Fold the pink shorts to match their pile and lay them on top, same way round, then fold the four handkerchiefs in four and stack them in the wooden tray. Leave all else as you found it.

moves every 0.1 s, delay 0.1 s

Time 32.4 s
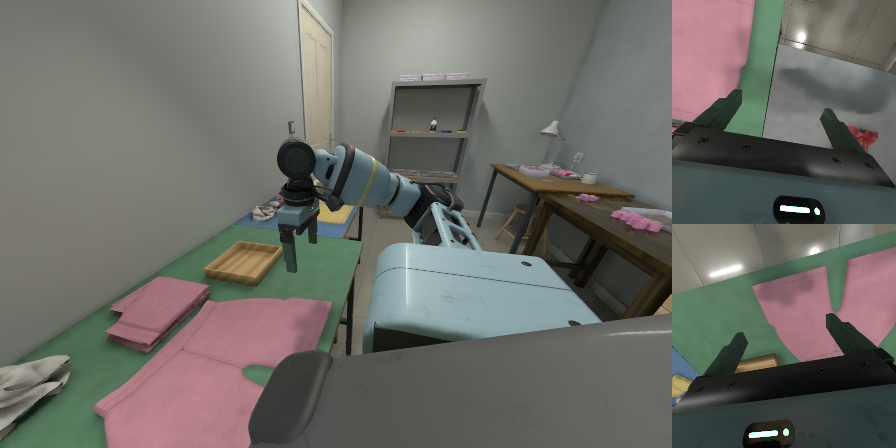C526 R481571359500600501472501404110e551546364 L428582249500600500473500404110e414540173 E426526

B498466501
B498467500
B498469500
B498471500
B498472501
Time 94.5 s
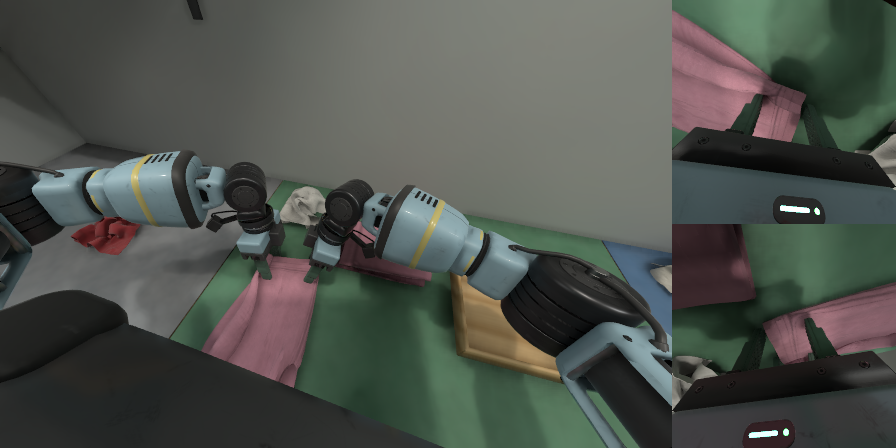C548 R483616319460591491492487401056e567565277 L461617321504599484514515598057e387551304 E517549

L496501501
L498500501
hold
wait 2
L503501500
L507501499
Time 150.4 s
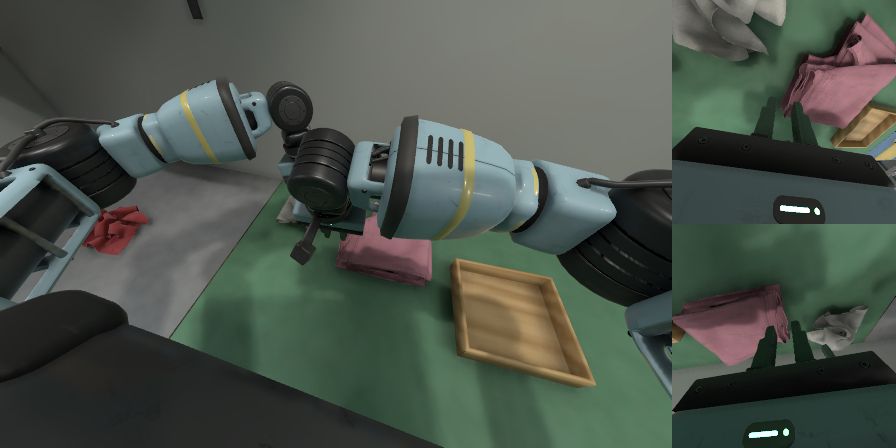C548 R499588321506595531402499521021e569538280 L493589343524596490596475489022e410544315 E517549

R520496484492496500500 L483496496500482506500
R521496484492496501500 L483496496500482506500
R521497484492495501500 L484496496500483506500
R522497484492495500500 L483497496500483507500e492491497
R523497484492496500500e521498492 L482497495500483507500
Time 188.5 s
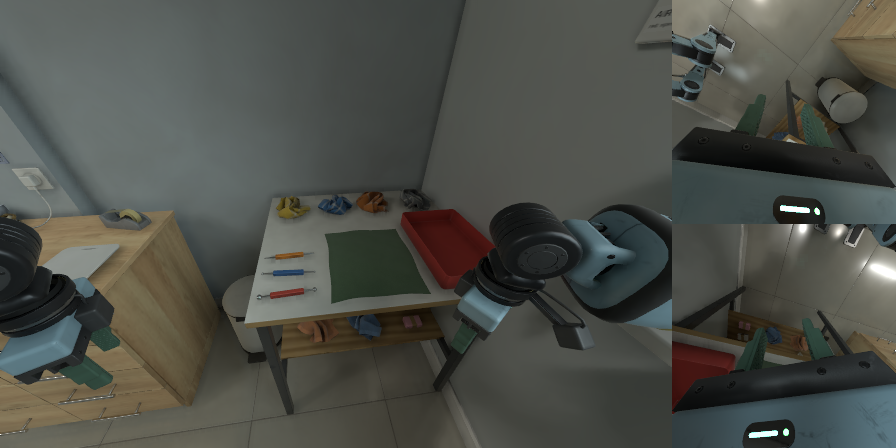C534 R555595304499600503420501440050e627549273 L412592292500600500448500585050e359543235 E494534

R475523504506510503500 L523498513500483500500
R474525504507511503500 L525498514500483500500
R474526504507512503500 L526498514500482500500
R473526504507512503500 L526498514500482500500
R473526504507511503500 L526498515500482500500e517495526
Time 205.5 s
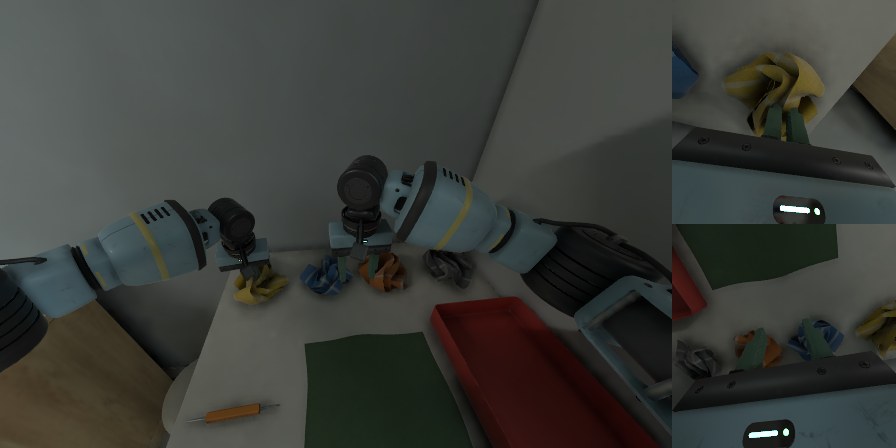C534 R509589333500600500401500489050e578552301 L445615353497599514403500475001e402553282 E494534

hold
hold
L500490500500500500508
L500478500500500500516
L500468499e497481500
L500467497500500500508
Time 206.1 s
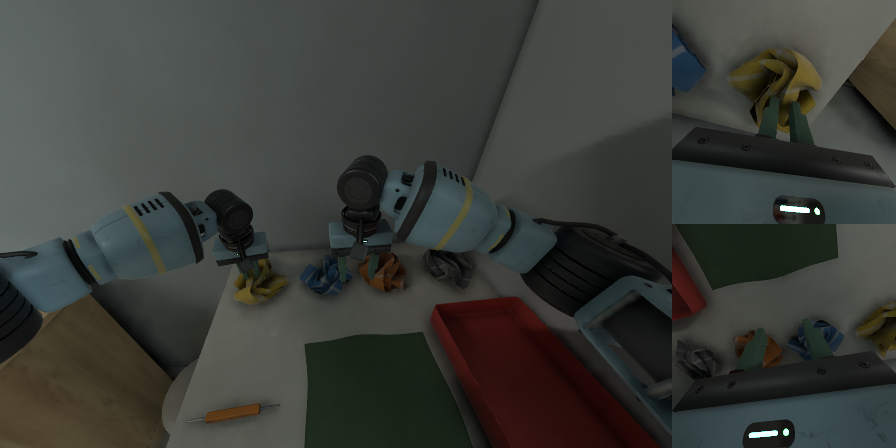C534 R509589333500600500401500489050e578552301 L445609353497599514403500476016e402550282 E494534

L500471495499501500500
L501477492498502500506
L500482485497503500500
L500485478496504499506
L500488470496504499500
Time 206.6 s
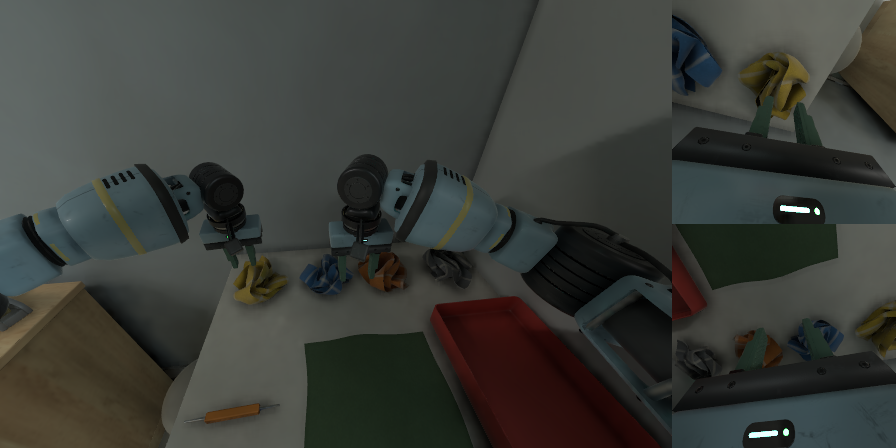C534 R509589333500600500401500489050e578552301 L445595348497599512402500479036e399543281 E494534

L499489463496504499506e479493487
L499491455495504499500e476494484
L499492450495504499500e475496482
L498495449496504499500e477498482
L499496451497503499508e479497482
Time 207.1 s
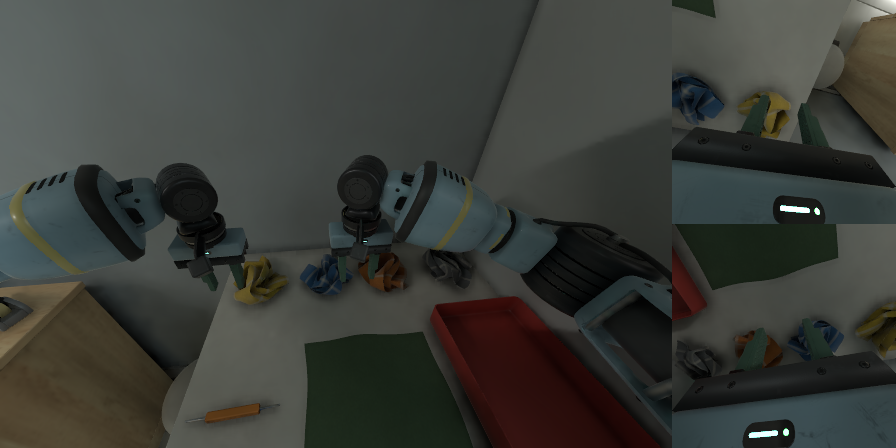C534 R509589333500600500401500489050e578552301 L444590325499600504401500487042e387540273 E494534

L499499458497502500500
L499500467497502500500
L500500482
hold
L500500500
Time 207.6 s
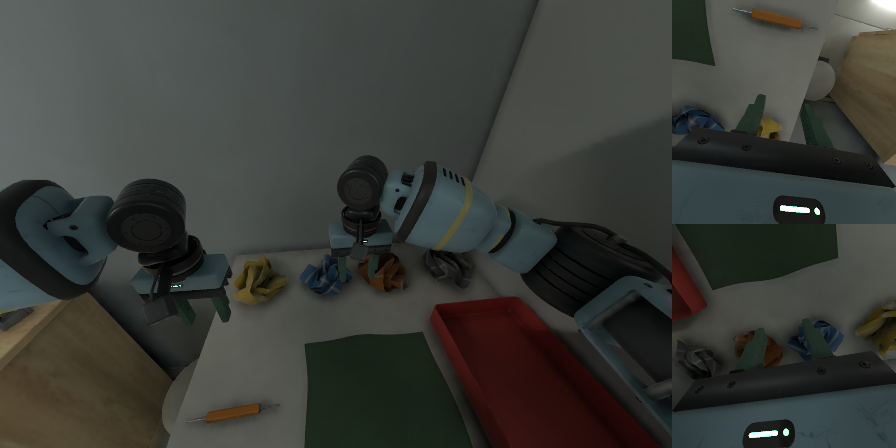C534 R509589333500600500401500489050e578552301 L444589308500600501400500490050e378540266 E494534

hold
L500500500
B495502500
B487504500
B477507500
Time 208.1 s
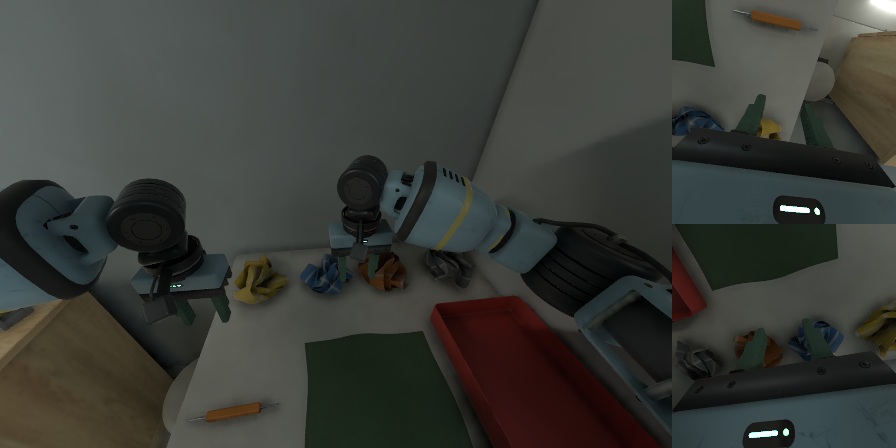C534 R509590333500600500401500489050e578552301 L443589308500600500400500490050e378540266 E494534

B467510500
B459513500
B452515501
B446517501
B441519500
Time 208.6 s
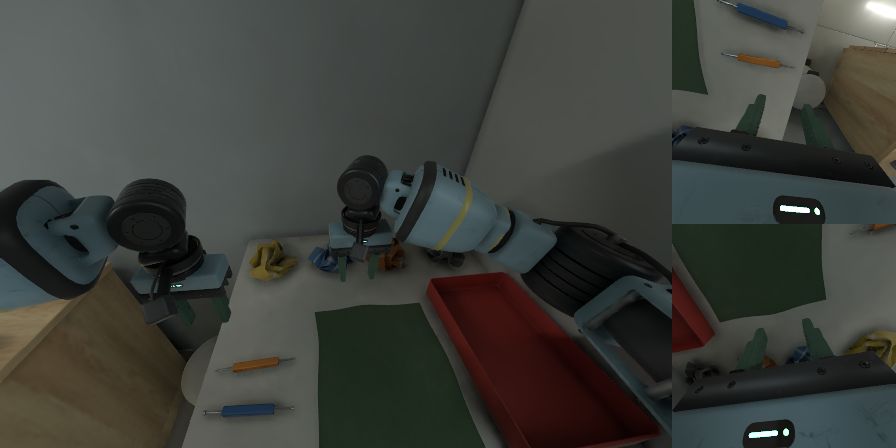C534 R509590333500600500401500489050e579552304 L444589308500600500400500490050e379540269 E494534

B438520500
B436520501
B435520501
B436520500
B439519500
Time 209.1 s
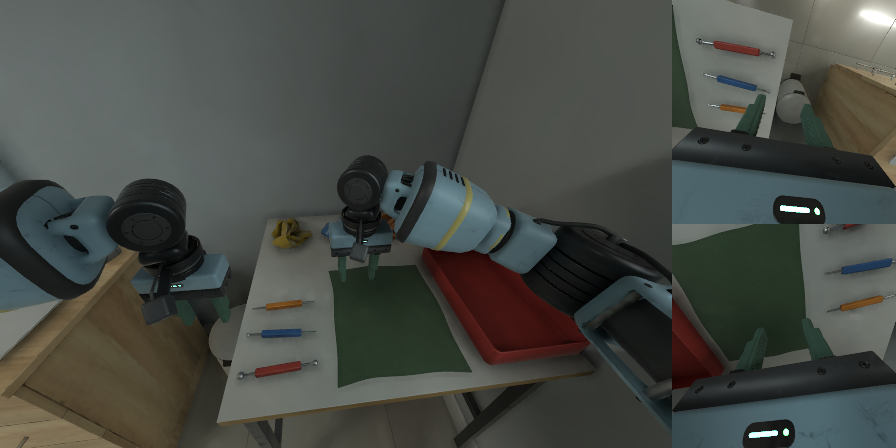C534 R509589333500600500401500489050e579552305 L444589308500600500400500490050e379540270 E494534

B442518501
B447517501
B454515500
B461512500
B469510500
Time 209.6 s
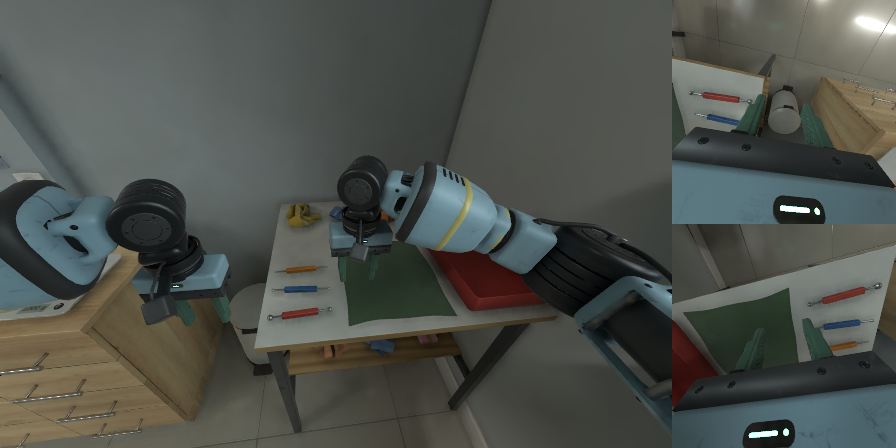C534 R509589333500600500401500489050e579552304 L444589309500600501400500490050e379540269 E494534

B478507500
B488504500
B496501501
B500500505
B500500511
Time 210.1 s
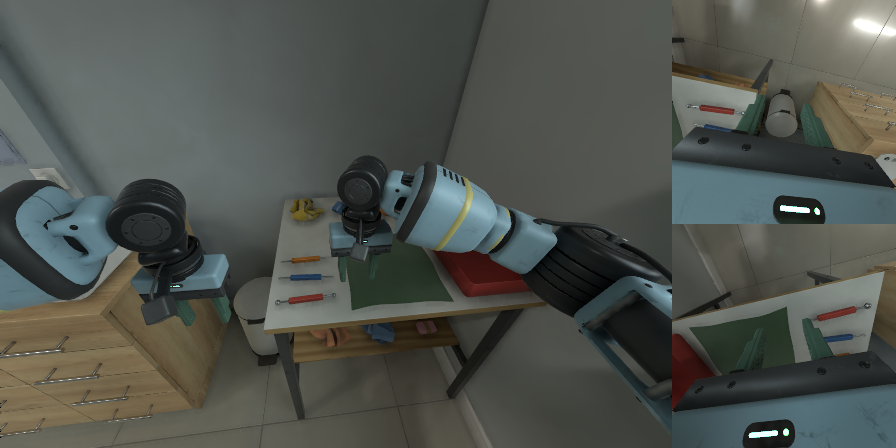C534 R509589333500600500401500489050e578552301 L444589308500600501400500490050e379540266 E494534

B499501518
B498502524
B497503531
B497503537
B497503543
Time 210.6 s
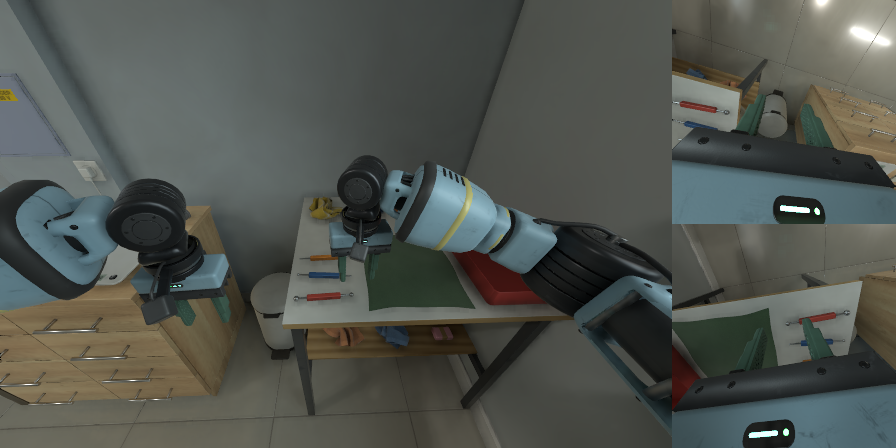C534 R509589333500600500401500489050e580552300 L443589308500600500400500490050e380540268 E494534

B497503548
B496504553
B496504558
B495504563
B495504568
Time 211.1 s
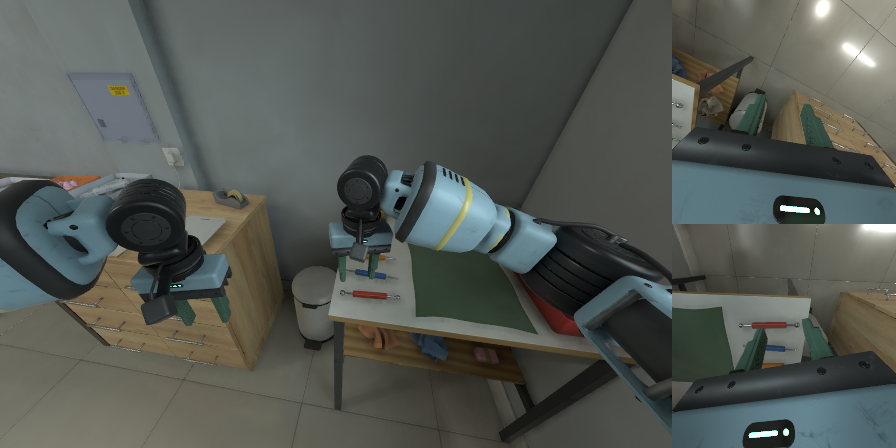C534 R509589333500600500401500489050e581552300 L444589308500600500400500490050e380540269 E494534

B495505571
B495505575
B495505577
B495505580
B494505582
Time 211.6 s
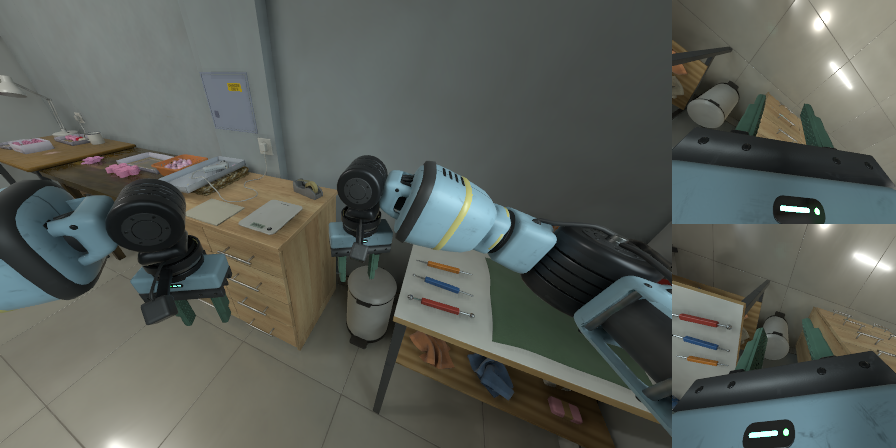C534 R509589333500600500401500489050e581552299 L444589308500600500400500490050e381540270 E494534

B494506583
B494506584
B494505585
B494505584
B494506583
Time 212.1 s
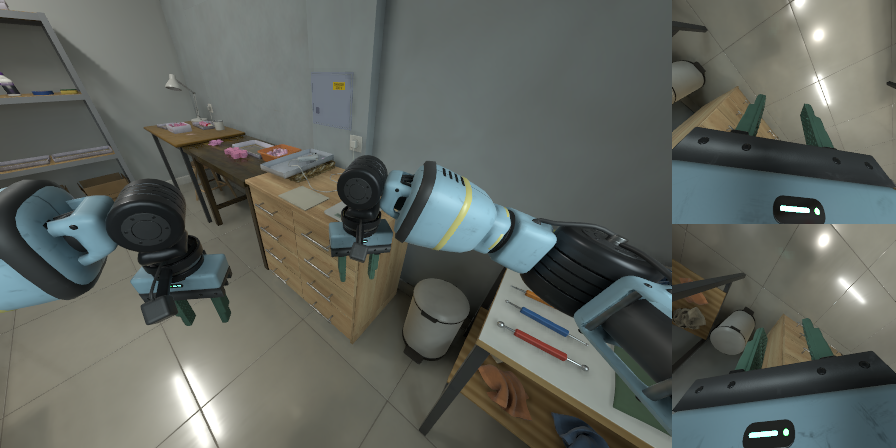C534 R509589333500600500401500489050e582552299 L444589308500600500400500490050e381540270 E494534

B494506583
B495505581
B495505579
B495505576
B495505573
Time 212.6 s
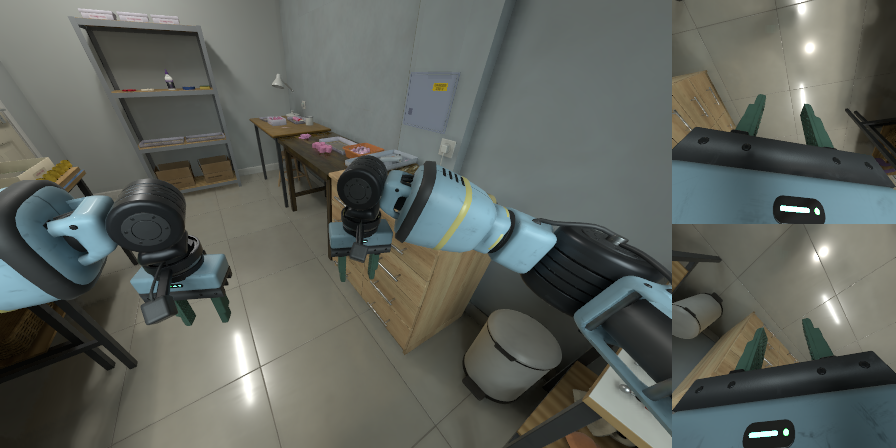C534 R509589333500600500401500489050e581552299 L444589308500600500400500490050e381540270 E494534

B495505570
B495504566
B495504561
B496504556
B497503551
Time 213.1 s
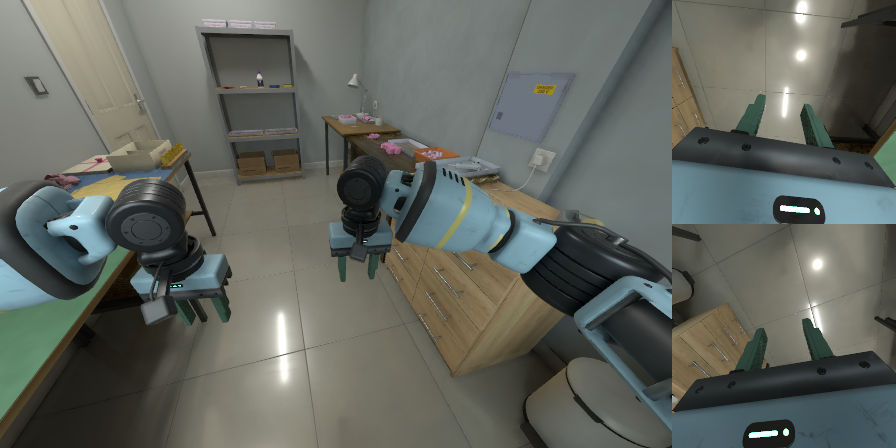C534 R509589333500600500401500489050e580552300 L444589308500600500400500490050e380540269 E494534

B497503546
B497503540
B498502534
B498502528
B499502522
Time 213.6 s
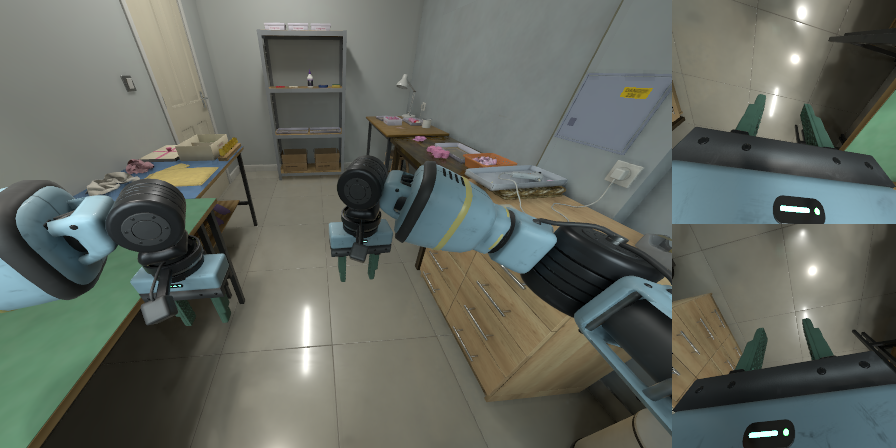C534 R509589333500600500401500489050e579552301 L444589308500600501400500490050e379540267 E494534

B499501516
B499500509
B500500504
B501501505
B501502511
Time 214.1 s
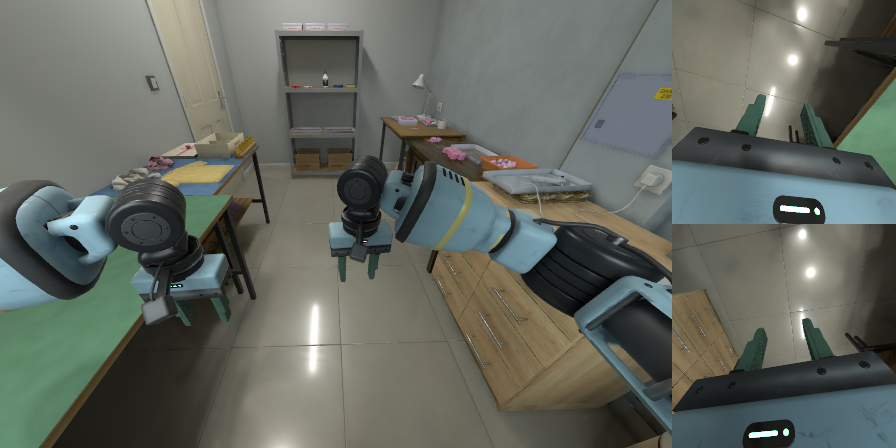C534 R509589333500600500401500489050e578552301 L443589308500600500400500490050e378540266 E494534

B502504519
B503505527
B504506534
B504507540
B505508546
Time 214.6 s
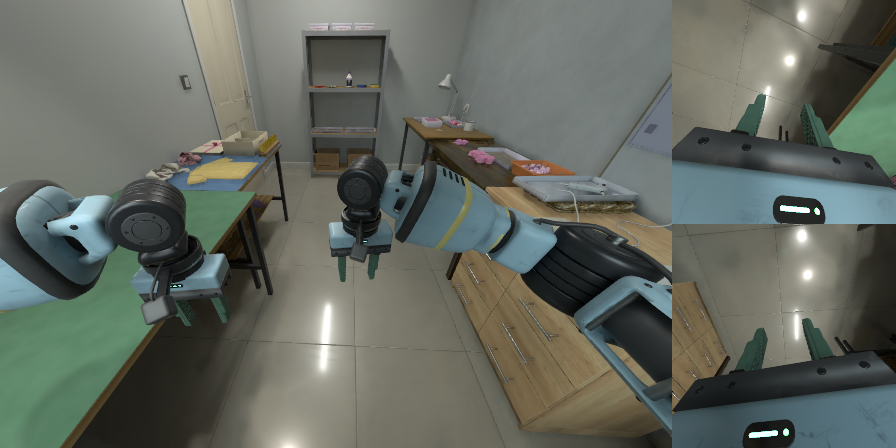C534 R509589333500600500401500489050e580552300 L443589308500600500400500490050e380540267 E494534

B505509553
B506510558
B506510563
B507511567
B507512572
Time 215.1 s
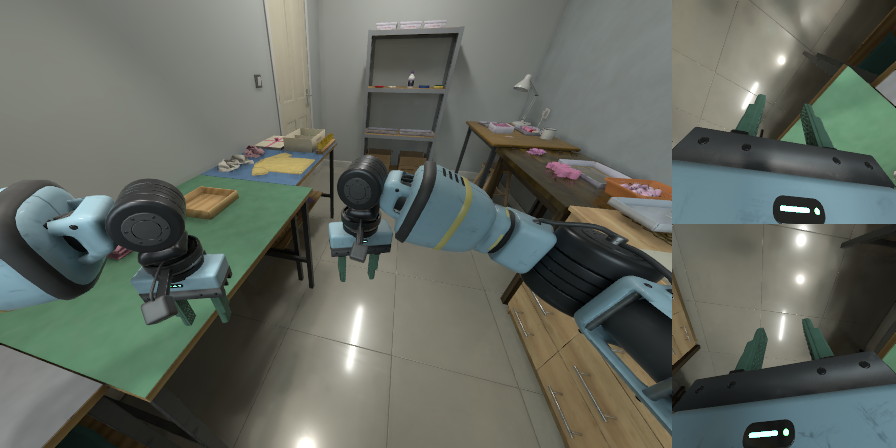C534 R509589333500600500401500489050e581552299 L443589308500600500400500490050e381540269 E494534

B508513575
B508514578
B508514580
B508515582
B508515583
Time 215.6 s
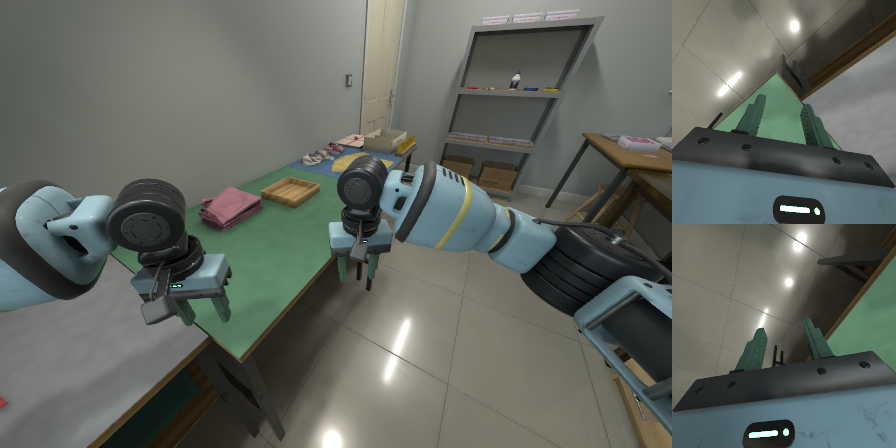C534 R509589333500600500401500489050e582552298 L444589308500600500400500490050e381540269 E494534

B508515584
B508514584
B508514583
B508514582
B508514580
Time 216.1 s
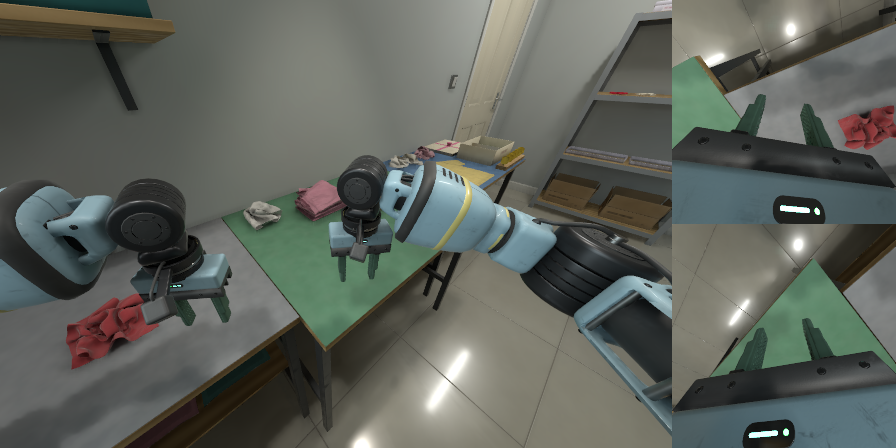C534 R509589333500600500401500489050e582552298 L443589308500600500400500490050e381540269 E494534

B508514577
B507513574
B507512570
B507511566
B506511561
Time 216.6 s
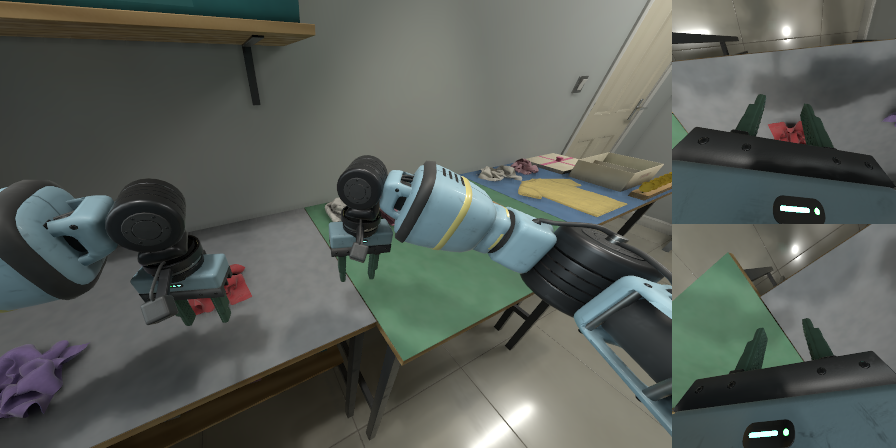C534 R509589333500600500401500489050e581552299 L444589308500600501400500490050e381540269 E494534

B505510556
B505508550
B505507545
B504506538
B503506531
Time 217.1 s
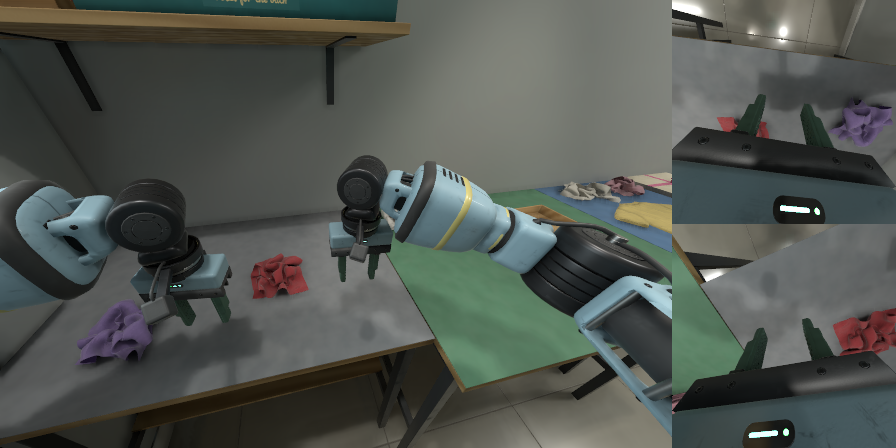C534 R509589333500600500401500489050e580552300 L444589308500600500400500490050e380540267 E494534

B503505524
B502503518
B501501510
hold
hold
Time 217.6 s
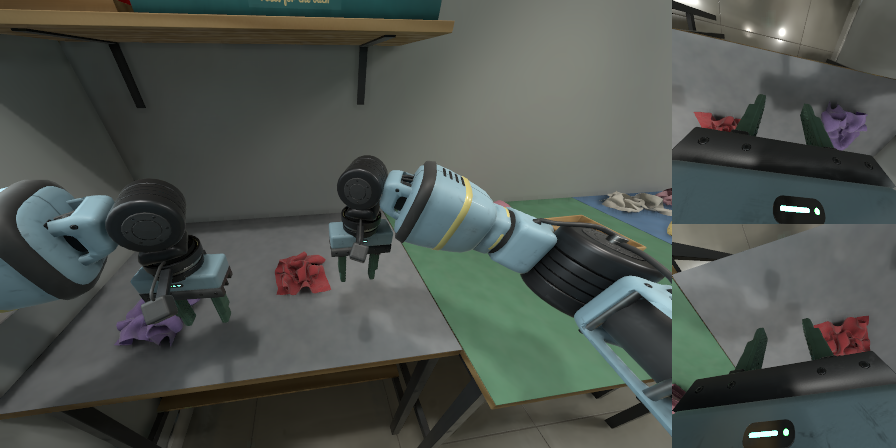C534 R509589333500600500401500489050e578552301 L444589308500600500400500490050e379540266 E494534

hold
hold
B502500500
B511502501
B526506501
B541509502
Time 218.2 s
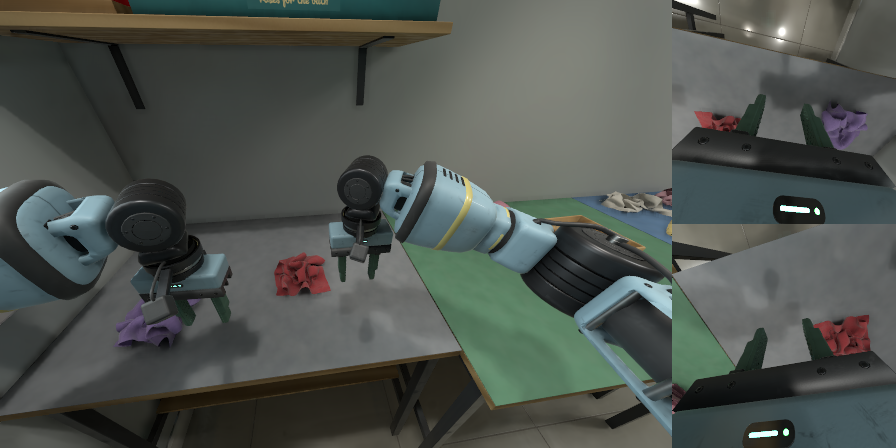C534 R509589333500600500401500489050e578552302 L443589309500600501400500490050e378540267 E494534

B550511502
B551512503
B544510502
B532507502
B515503501
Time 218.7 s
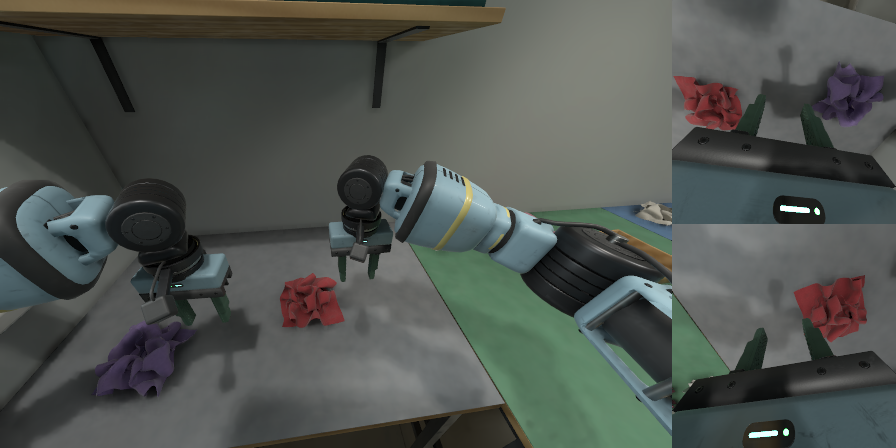C534 R510590333500600500401500489050e578552300 L444590308500600500400500490050e379540265 E494534

hold
hold
hold
hold
hold
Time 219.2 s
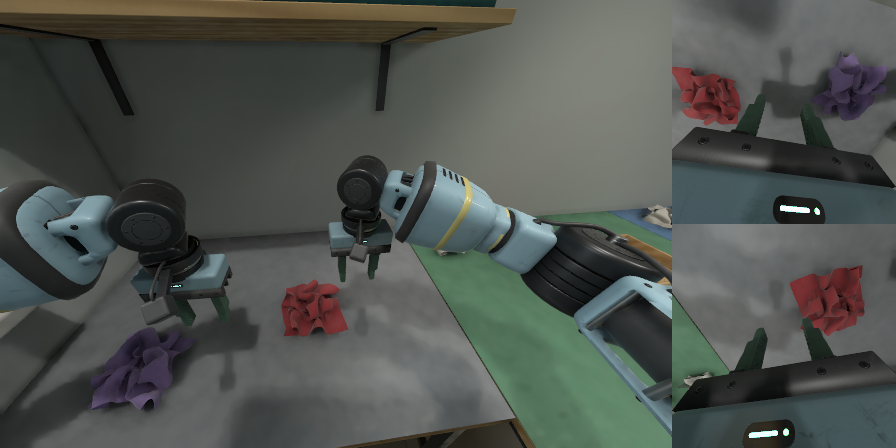C534 R509589333500600500401500489050e578552302 L444589309500600501400500490050e378540266 E494534

hold
hold
R500500499500496500500
R499501498500492500500e502494500
R499502496500488500500e503490500
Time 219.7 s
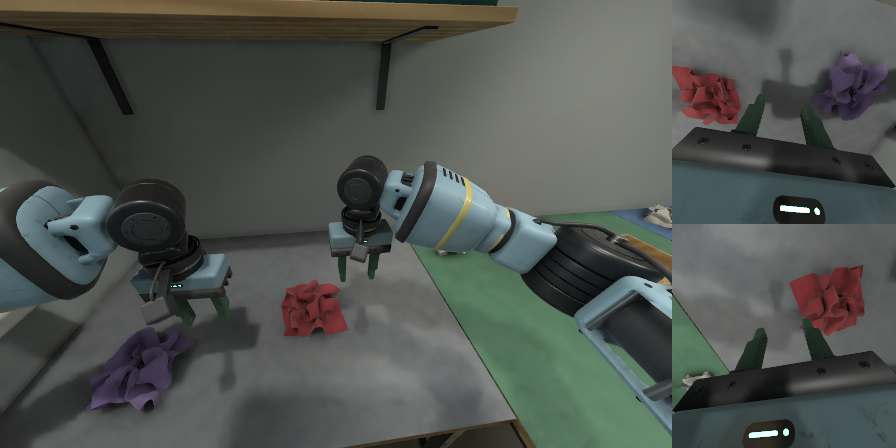C534 R509589333500600500401500486050e578552301 L444589308500600500400500490050e378540266 E494534

R499502495500485500500e503493500
R498503494500483500500
R498504494500482500496
R498504495500482500500
R499505495500482500500
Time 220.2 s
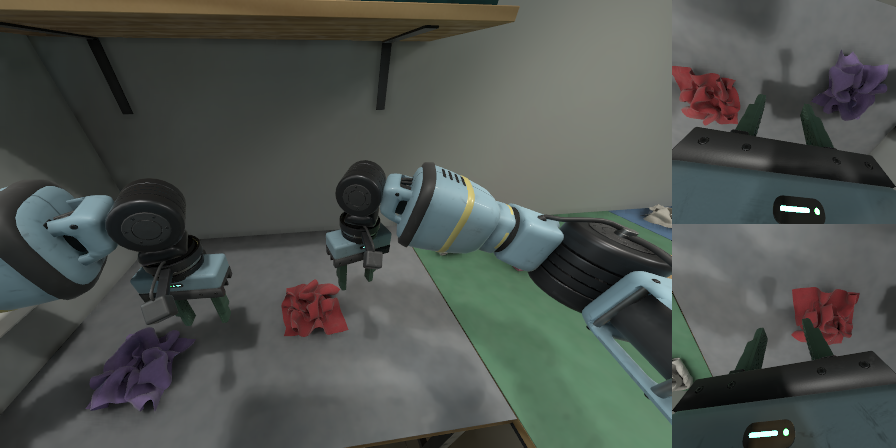C534 R509591330500600500409500459049e579550301 L444589308500600500400500490050e378540266 E494534

R499505495500482500500
R499505495500482500500
R498505495499481500500
R498505496499481500496
R498506496500482500500
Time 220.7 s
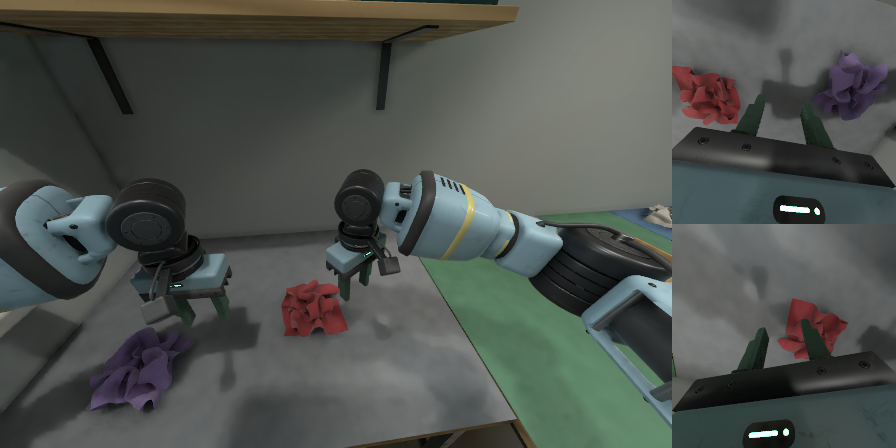C534 R508594327500600500428500430046e580551301 L444589308500600500400500490050e378540266 E494534

R498506497500482500500e500499500
R498506497500482500500
R498506498500482500500
R498507498500482500500
R498507498500482500497
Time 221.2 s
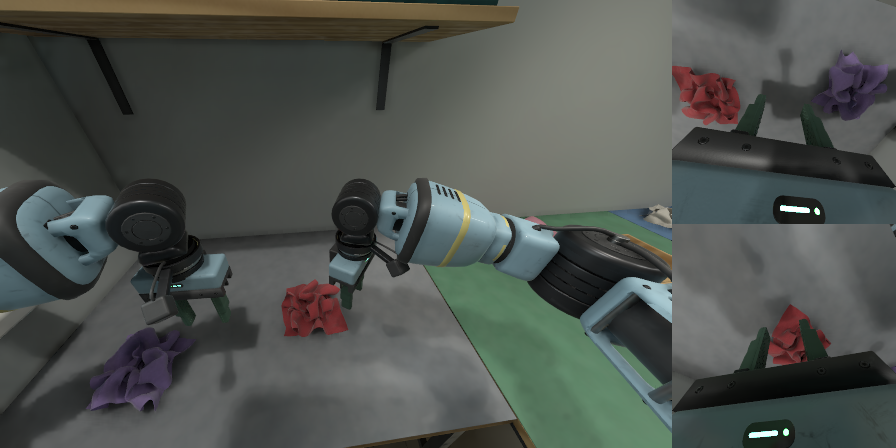C534 R507597326500600500456500410042e579552301 L444589308500600500400500490050e378540266 E494534

R498507499500481500500
R498507500500481500500
R498508500501482501500
R498508499501482501500
R498509499501482500500
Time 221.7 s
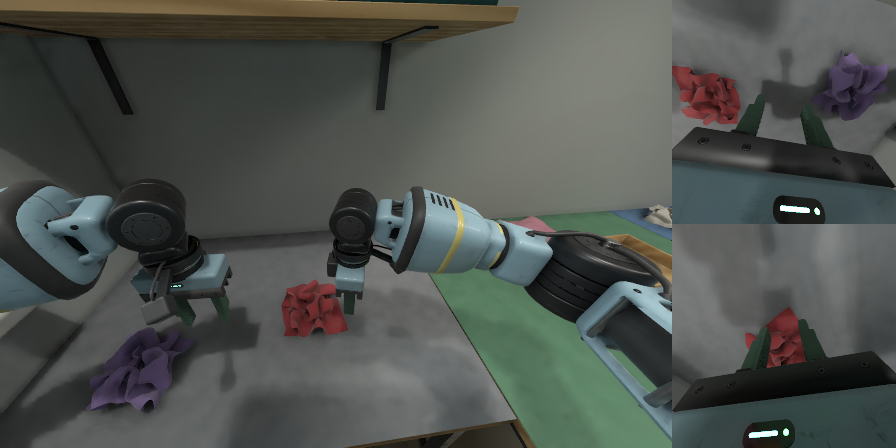C534 R506601325500600501490501401039e579554301 L444589308500600500400500490050e378540266 E494534

R498509500501482500500
R498510500500482500500e500500500
R498510500500482500496
R498510500501482500500
R498511500501481500500
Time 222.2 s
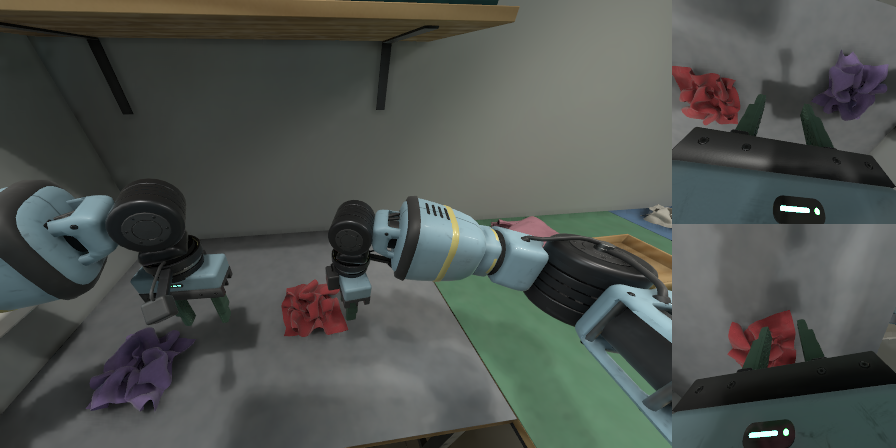C534 R504606325499600501524502403035e579556301 L444589308500600500400500490050e378540266 E494534

R498511500501481500500
R498512500501482501500
R498512499500482501500
R498512499500482500500
R498511500501483500500
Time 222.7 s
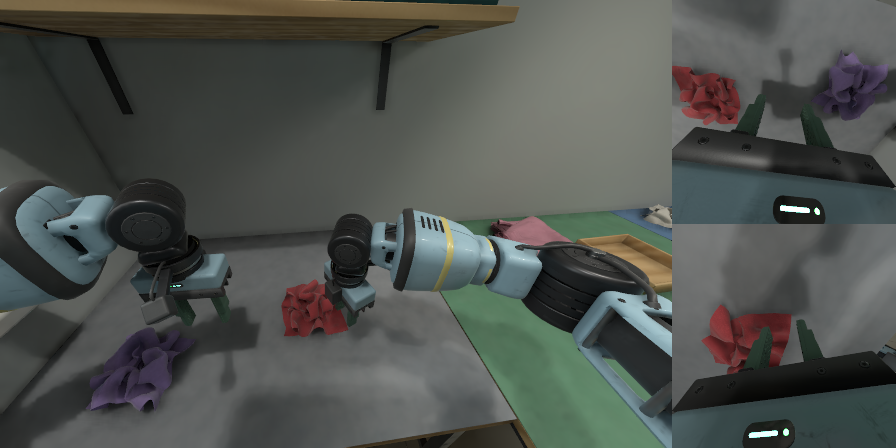C534 R503612325498600502556503417035e579559300 L444589308500600500400500490050e378540266 E494534

R498510500501485500497
R499509500500488500500
R499507500500491500500
hold
hold
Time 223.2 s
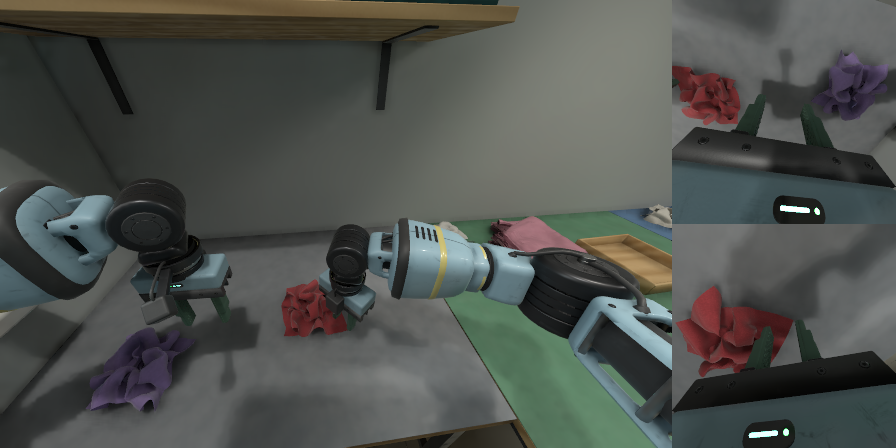C534 R502617325497600502576504435032e578561300 L444589308500600500400500490050e378540266 E494534

hold
hold
R500502500
R500505499
R500507499
R500508499
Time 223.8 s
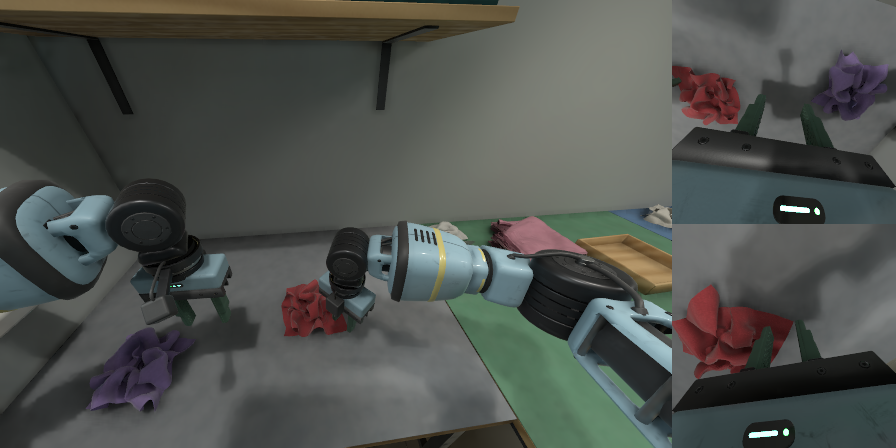C534 R502619325497600502576504435032e578562300 L444589308500600500400500490050e378540266 E494534

R500509499e502501499
R500510499
R501508499
R500505499
R500503499
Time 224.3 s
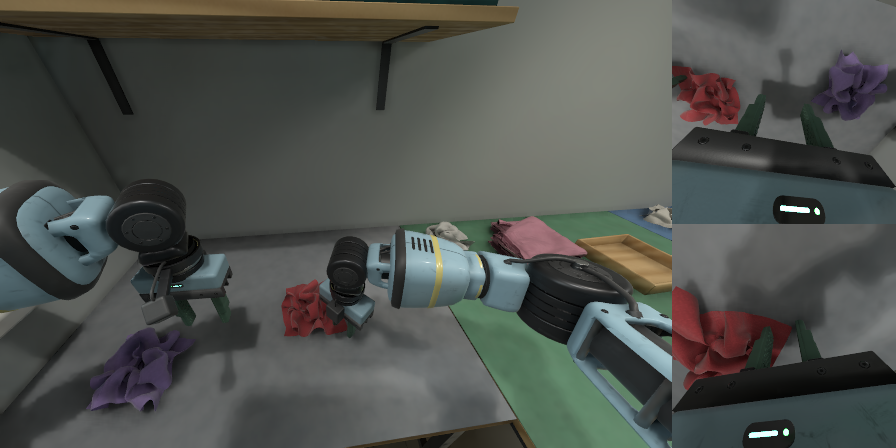C534 R502623324497600502576504435032e578563300 L444589308500600500400500490050e378540266 E494534

hold
hold
hold
hold
hold
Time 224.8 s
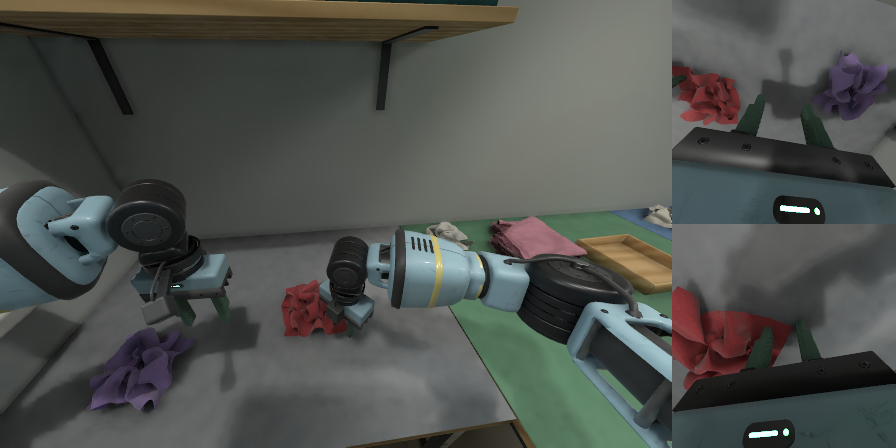C534 R502623324497600502576504435032e578563300 L444589308500600500400500490050e378540266 E494534

R499503500500500500496
R498503501500500500491
hold
R498503501500500501495
R498503502
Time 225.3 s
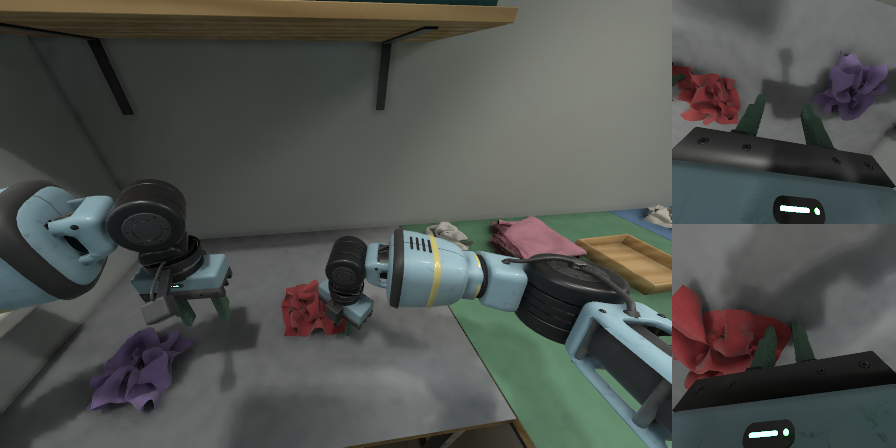C534 R502623325497600503576504435018e577563300 L444589308500600500400500490050e378540266 E494534

R498503502500500500496
R497503502
R498503502500500500497
R497503502
R498503502500500500497
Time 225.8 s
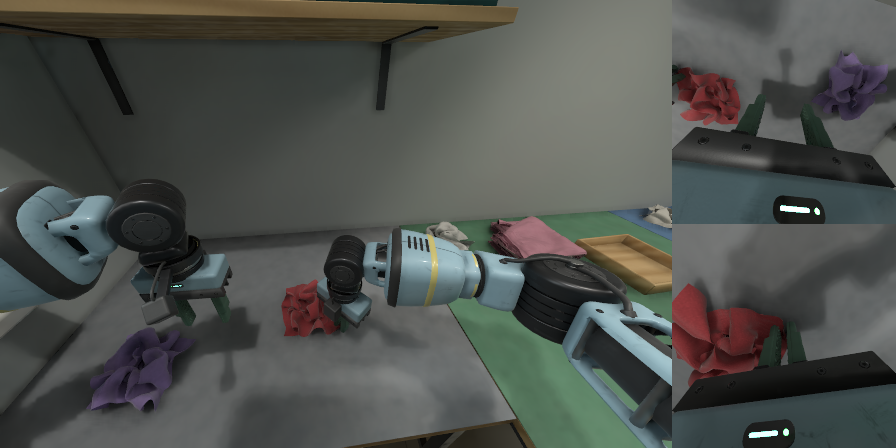C534 R501623326497600503576504435010e576563300 L444589308500600500400500490050e378540266 E494534

R497503503
R498503502500500500504
R498503501500499500495
R499503501
hold
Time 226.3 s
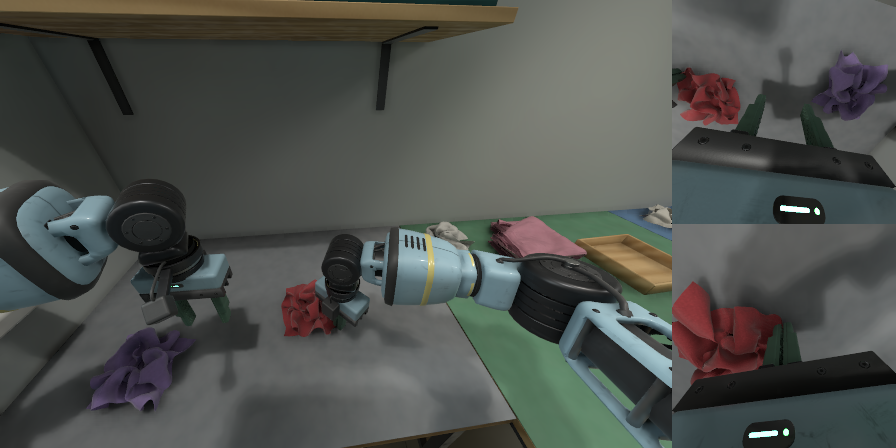C534 R500623326497600503576504435001e575563300 L444589308500600500400500490050e378540266 E494534

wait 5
R500502500500501500500 L501501502500504500500
R500501500 L502501503500508500500
R501499500499502499500 L504501504500512500500
R502498500 L505501504500515500497
R502496500500502500500 L506502504500517500500
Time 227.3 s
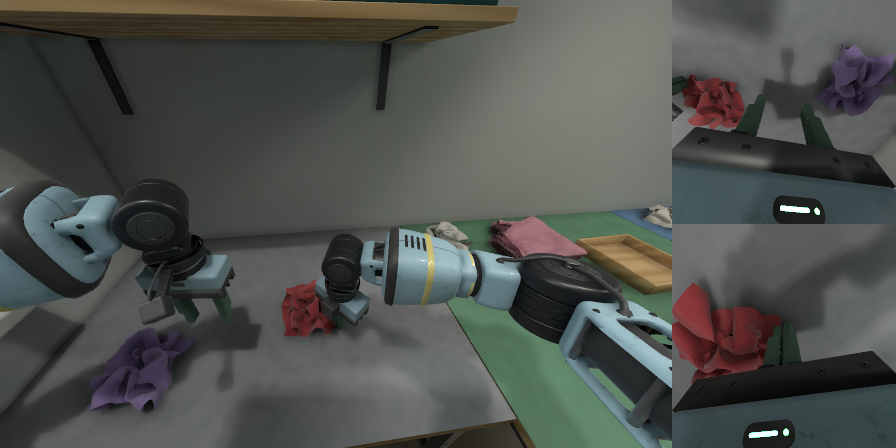C534 R500623326497600502575503434001e575563300 L444590309500600501400500501050e379540267 E494534

R503495500500503500500 L506503505500518500500
R503495500499503499500 L506503505500519500500
R503496500499502499500 L506503505500519500500
R503496500499502499500 L506503505500519500500
R503496500500503500500 L506503505500518500495
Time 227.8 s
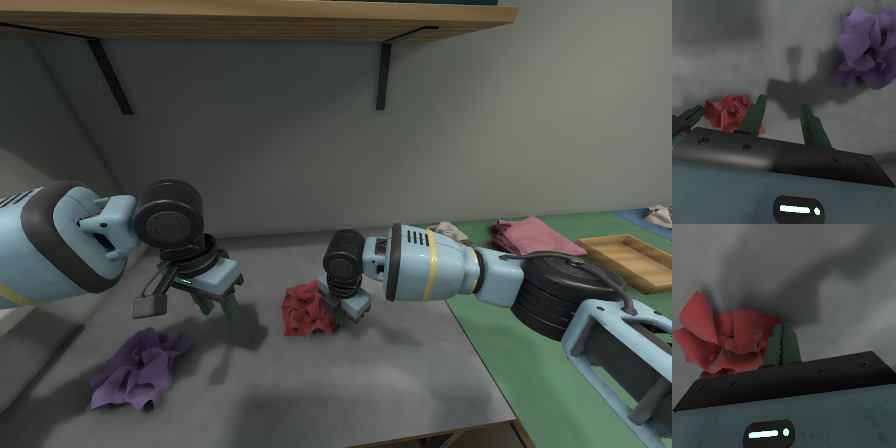C534 R502621326498600501572502431001e576562300 L448591312500600500406500535047e382542270 E494534

R503496500500503500500 L507503504500518500500e506498505
R504496500499502499500 L507503504500519500500
R505496500499502499500 L506503504500519500500
R505496500499503499500 L506504504500518500500
R504497499499503500500 L507504503500518500500
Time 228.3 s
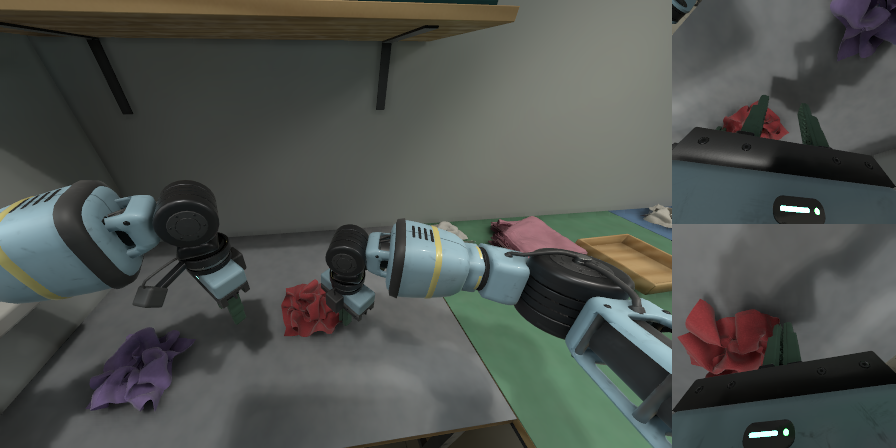C534 R504618326499600501569501428001e577561300 L451592314500600500424500565042e385542272 E494534

R504497500499504500500 L508503503500519500497
R505498500499505501500 L507504503500519501500
R505497499499505502500 L507504503500518501500
R505498499499505502500 L507505503501518500500
R505497500499506501500 L507505504501519500500
